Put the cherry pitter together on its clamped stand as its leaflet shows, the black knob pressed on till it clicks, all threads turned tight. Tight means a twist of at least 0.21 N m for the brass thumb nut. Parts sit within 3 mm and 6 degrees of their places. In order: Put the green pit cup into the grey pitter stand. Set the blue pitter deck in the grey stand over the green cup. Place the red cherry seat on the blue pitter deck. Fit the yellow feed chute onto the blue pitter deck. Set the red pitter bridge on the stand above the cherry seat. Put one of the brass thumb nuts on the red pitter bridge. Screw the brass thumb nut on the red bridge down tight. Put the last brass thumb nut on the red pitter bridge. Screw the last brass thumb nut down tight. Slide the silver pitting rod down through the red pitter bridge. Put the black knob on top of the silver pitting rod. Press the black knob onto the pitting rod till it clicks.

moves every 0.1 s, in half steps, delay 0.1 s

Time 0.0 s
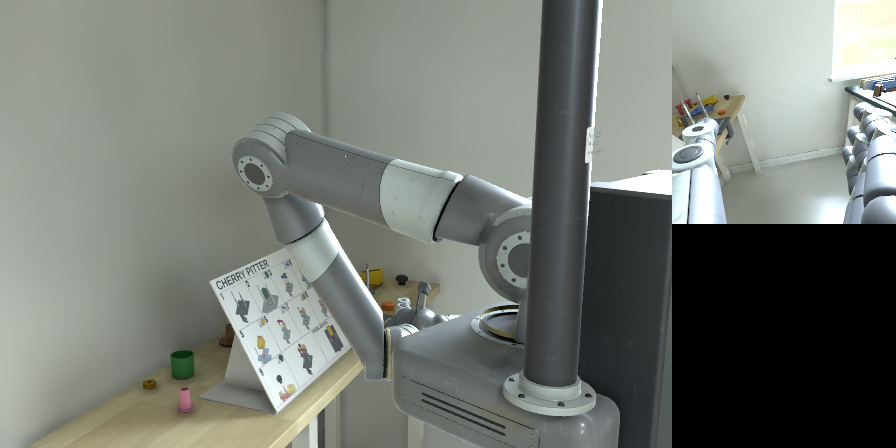C511 R557617588548507587585518451152t500408676i530590678m500590678r470590678e481525504

hold
B500500497
B500500489
B500500478
R501500501 B500500467
R503500500 B500500458
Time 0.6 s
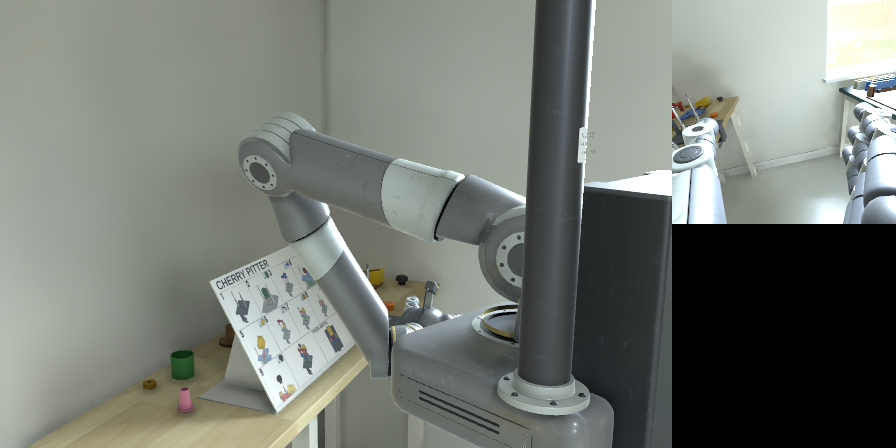C511 R565617589554507584582518446152t500408676i530590678m500590678r470590678e485525510

R503500500 B500500449
B500500442
B500500435
B500500430
R503500499 B500500426
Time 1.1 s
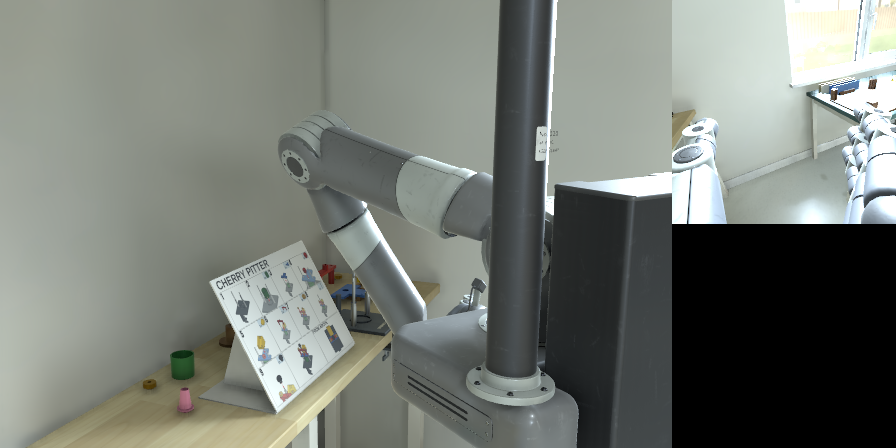C511 R597617588572507569567518428152t500408676i530590678m500590678r470590678e500526530

B500500424
B500500423
R500500500 B500500424
B500500426
B500500430
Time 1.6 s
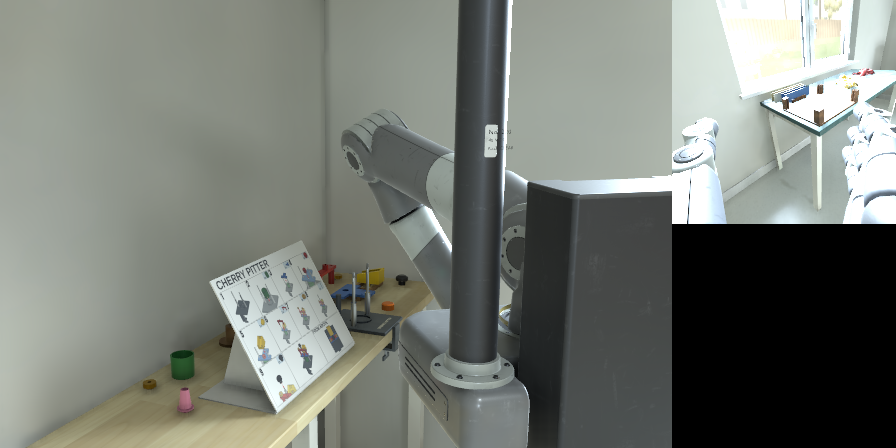C511 R636617576589507545544518412152t500408676i530590678m500590678r470590678e526526549

B500500435
B500500442
B500500449
R498500500 B500500458
B500500468
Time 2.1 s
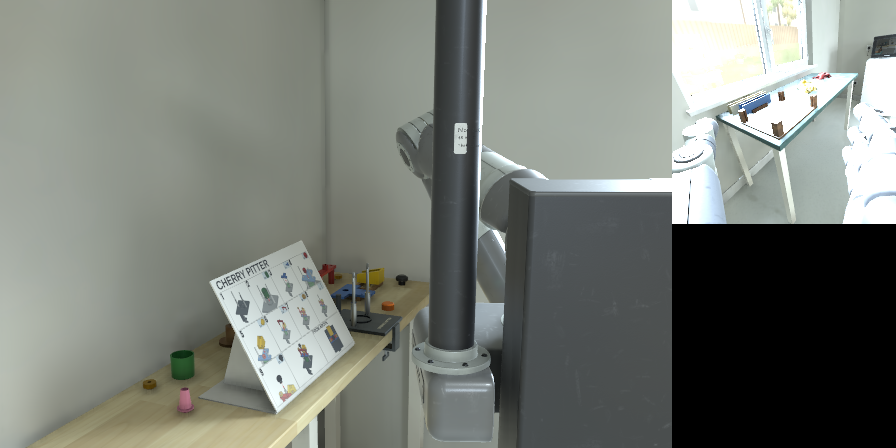C511 R660617560597507525524518404152t500408676i530590678m500590678r470590678e548526557

R498500502 B500500478
B500500488
B501500497
B505500501
B512500501
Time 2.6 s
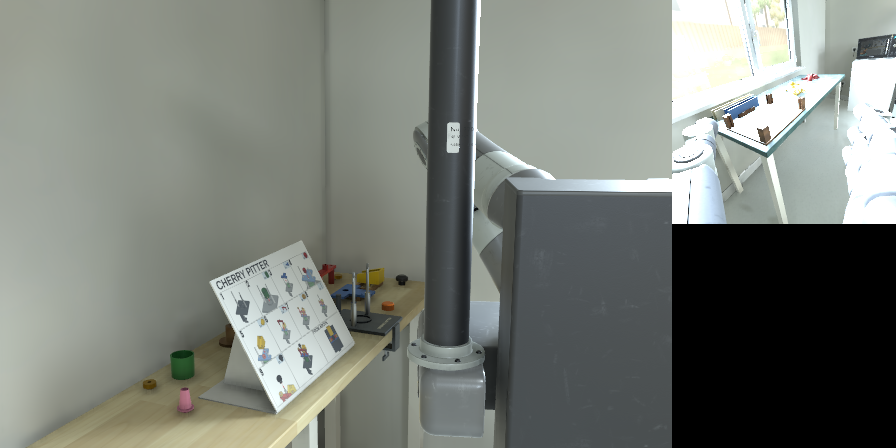C511 R665617558598507521520518404152t500408676i530590678m500590678r470590678e552526559

B518500500
B524500500
B529500500
B535500500
R500500502 B540500500
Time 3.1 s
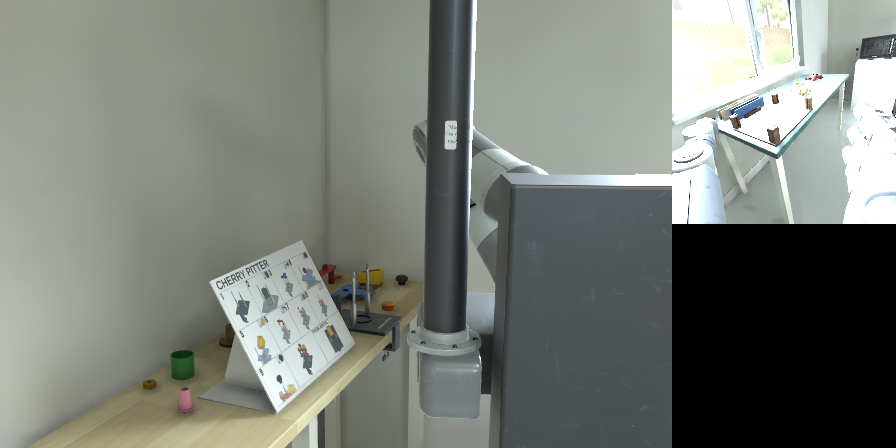C511 R666617572598507521520518404152t500408676i530590678m500590678r470590678e553526574

B545500500
B549500500
B554500500
B558500500
B561500500
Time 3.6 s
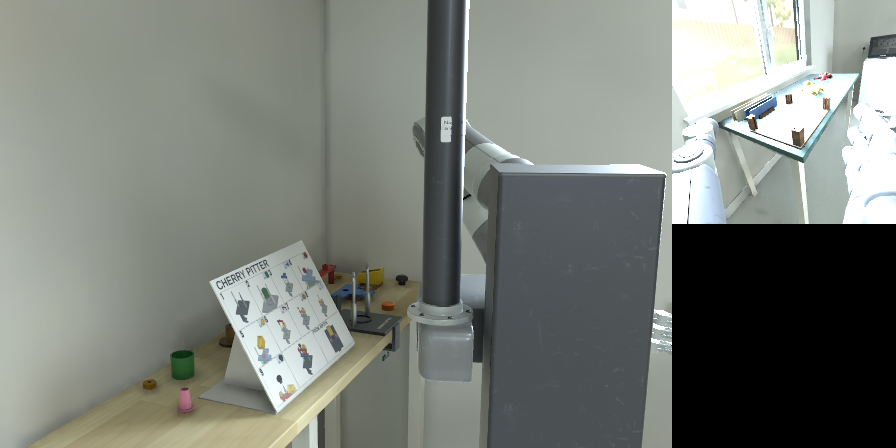C511 R669617601598507521520518404152t500408676i530590678m500590678r470590678e556526602

B563500500
B566500500
B568500500
B570500500
B571500500
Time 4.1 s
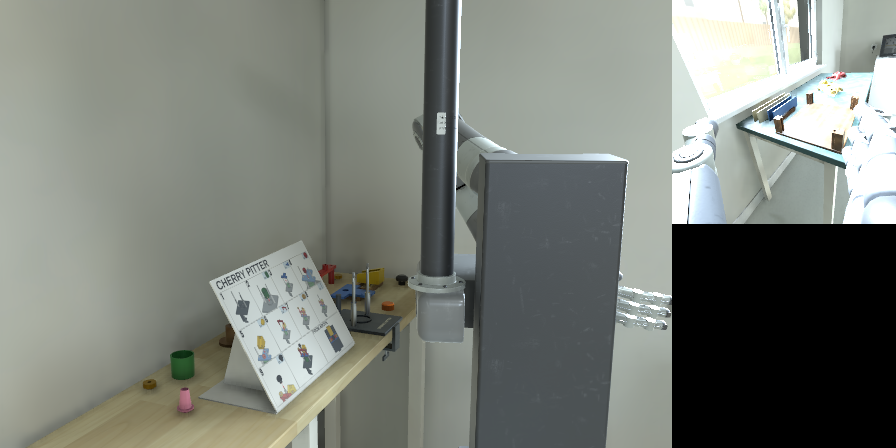C511 R672617638598507521519518404152t500408676i530590678m500590678r470590678e559526639

B572500500
B571500500
B571500500
B570500500
B568500499
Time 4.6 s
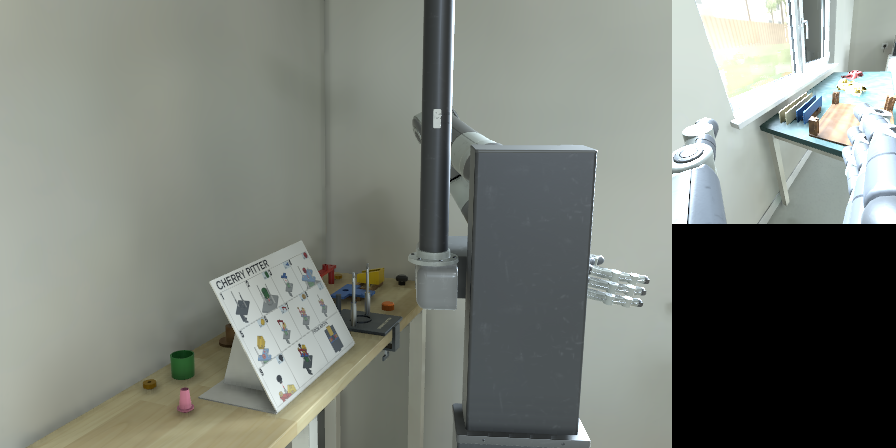C511 R676617678598507521519518404152t500408676i530590678m500590678r470590678e563525679

B566500499
B563500500
B560500500
B557500500
B553500500
